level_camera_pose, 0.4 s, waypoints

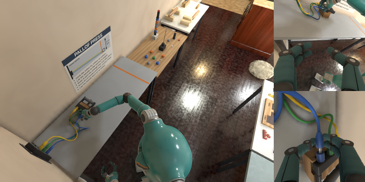R -455 1325 644, -68 72 14, -63 -67 40, 14, tips 0 -16 144, 12 15 146, -12 16 146. L -156 1242 215, -39 52 76, 75 -31 59, 40, tips 0 29 145, 12 -28 146, -12 -28 146. Base. Camera 1405, 4 81 58, 100 -4 0
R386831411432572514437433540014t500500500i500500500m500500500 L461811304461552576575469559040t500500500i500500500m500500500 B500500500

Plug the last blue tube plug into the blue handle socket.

R388831413432572514437433540000t500521491i500482492m500483493
